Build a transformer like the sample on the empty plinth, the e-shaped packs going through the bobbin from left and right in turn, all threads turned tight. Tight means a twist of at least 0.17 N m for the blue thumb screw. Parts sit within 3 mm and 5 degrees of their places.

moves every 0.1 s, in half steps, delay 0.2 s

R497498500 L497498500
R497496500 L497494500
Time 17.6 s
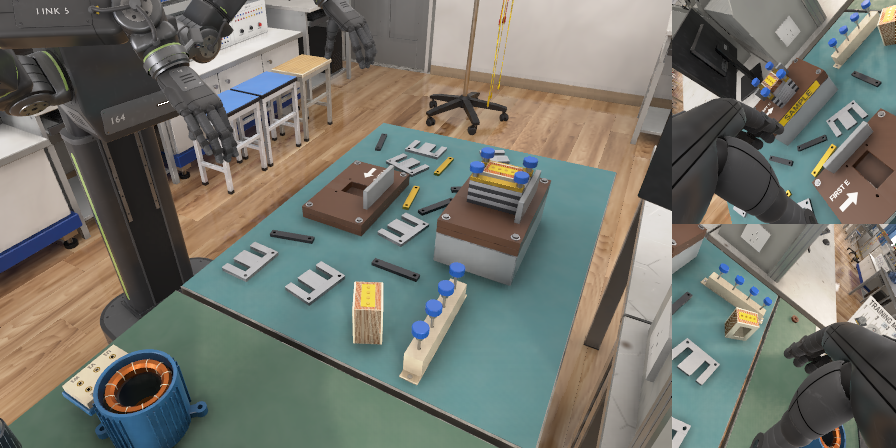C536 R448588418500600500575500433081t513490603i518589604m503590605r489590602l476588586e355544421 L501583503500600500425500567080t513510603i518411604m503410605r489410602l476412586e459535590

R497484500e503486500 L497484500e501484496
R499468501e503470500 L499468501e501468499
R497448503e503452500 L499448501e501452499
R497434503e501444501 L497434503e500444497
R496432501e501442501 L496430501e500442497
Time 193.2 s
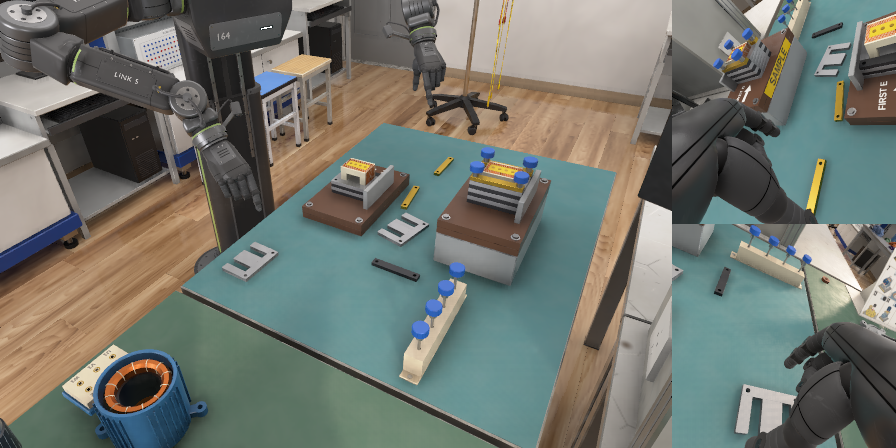C536 R449630443515598509555499416047t512499604i513579605m505536562r491533556l482533549e362558467 L547614528500600500481500598061t513510603i513411604m505463562r492466555l482468550e548554628

B514504428
B512504435
B510504444
B509503454
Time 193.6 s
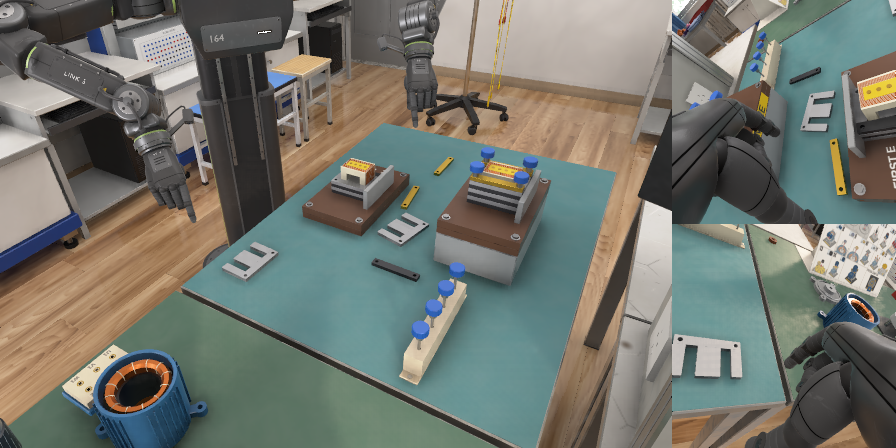C536 R423630437517598505535499406047t512499604i513579605m505536562r491533556l482533549e343558480 L537614498500600500502500600061t513510603i513411604m505463562r492466555l482468550e560554595

B507502465
B505502476
B502501488
hold
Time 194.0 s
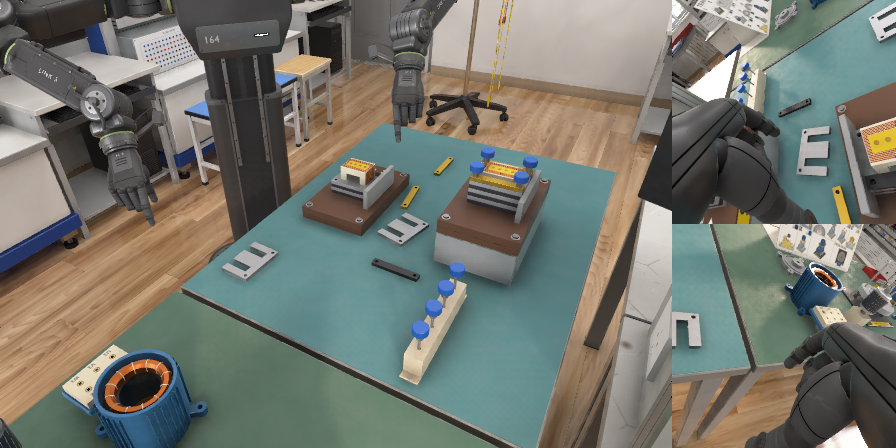C536 R407629436517598503524499403047t512499604i513579605m505536562r491533556l482533549e332558490 L528614483500600500515500599061t513510603i513411604m505463562r492466555l482468550e563554573

hold
hold
hold
R490492507500494503500 L511504500500494500500t500499500i500504501
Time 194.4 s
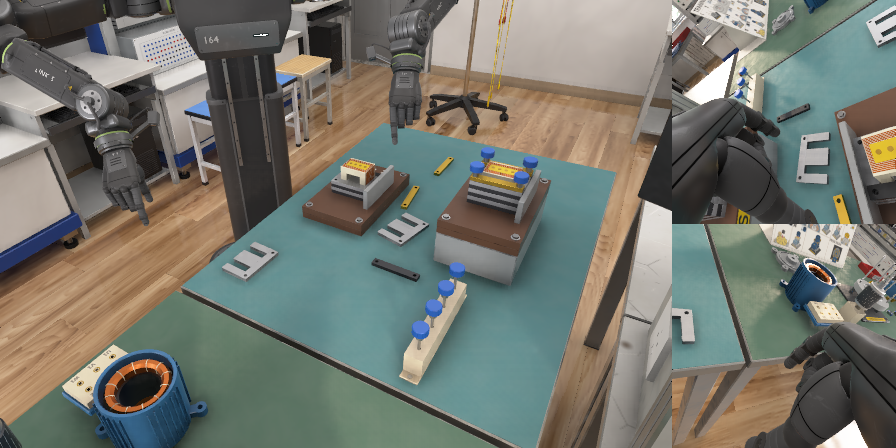C536 R406629436517598503522499403047t512499604i513579605m505536562r491533556l482533549e331558491 L527614481500600500516500599061t513510603i513411604m505463562r492466555l482468550e564554570

R477482517499488504500 L530508502500486500500t500494501i500511497
R453462532497474511500 L561516502503470500500t500491499i500517490
R432446548494462517500 L592524502503456500500t500488494i500515487
R416434557493454521500 L623534502504440499500t500487488i501511491
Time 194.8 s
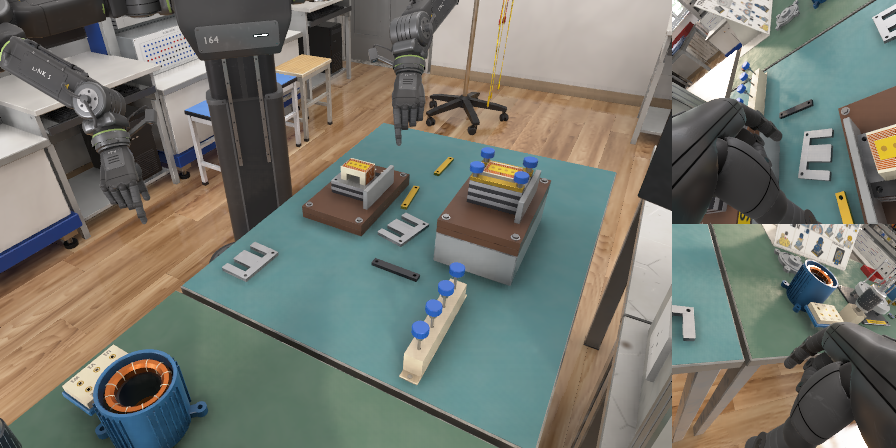C536 R404628437516599503526499403047t512499604i513579605m505536562r491533556l482533549e330557492 L530615481500600500512500599052t513507604i513420603m505463562r492466555l482468550e564554571

R415434562493452521500 L646542502506430500500t500489488i501510496
R429444553494458517500 L663546502506422500500t500489492i501509499
R449460539496468513500 L668548503506420500500t500490497i500505500
R470476524 L664548501506422500500t500495500i500504500
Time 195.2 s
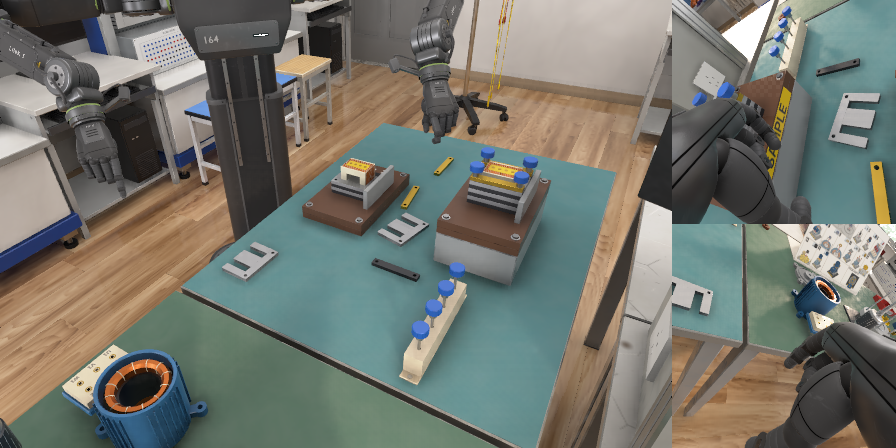C536 R391618446504600501548499412047t512499604i513579605m505536562r491533556l482533549e320554505 L549621481499600503481497598028t513491592i514437592m505463562r492466555l482468550e564555573

R486488511 L653546501506426500500t500494498i501509497m500500498r500500499l500499499e502498459
L626538502503438500500t500499499i500501500m500501500r500500501l500500501
R497498503500498500500 L600532502503452500500t501498500i500498501m500500501l500500501
L582536503501460499500
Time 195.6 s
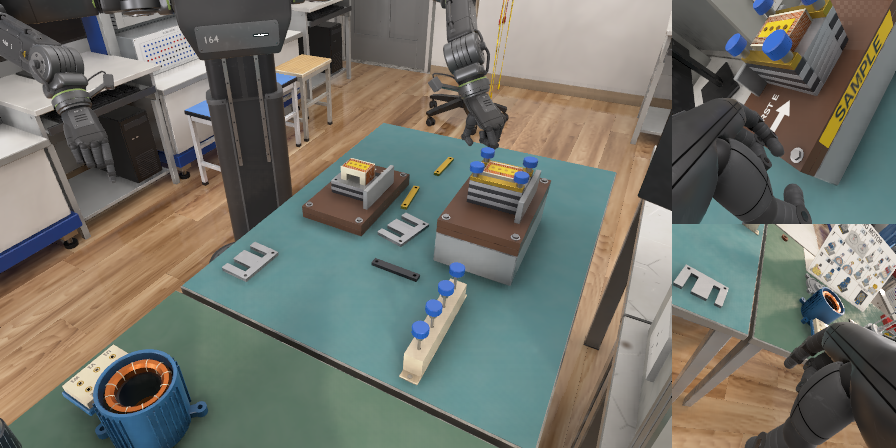C536 R386615449500600500557500418047t512499604i513579605m505536562r491533556l482533549e315554513 L574628481495600505443493582015t513482590i515445590m505463561r492466555l482467549e564556570

L576546503501462499500
L589566502503456500500
L602584501501450501500
L605590501501450501500
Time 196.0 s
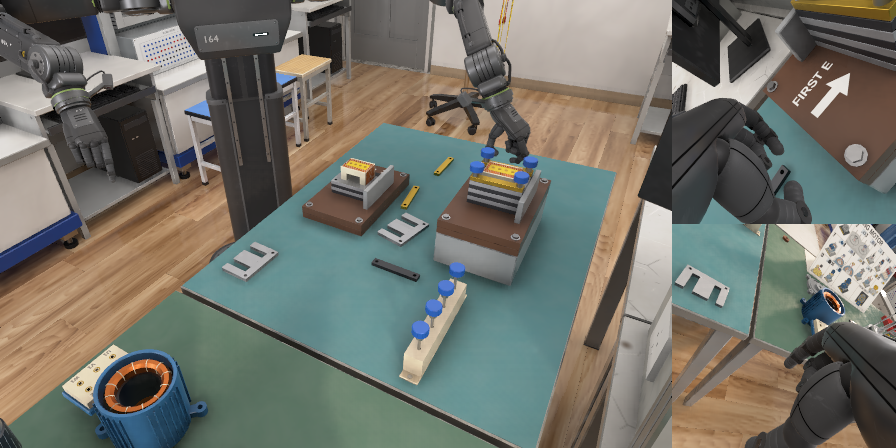C536 R386614450500600500557500418047t512499604i513579605m505536562r491533556l482533549e315553514 L588635481493600505426491566016t514481591i514441592m505463563r492466556l482467550e563557564

L593586501500454500500e472548406
L566570502501468499500
L541552502500480497500
L520532500500490497500
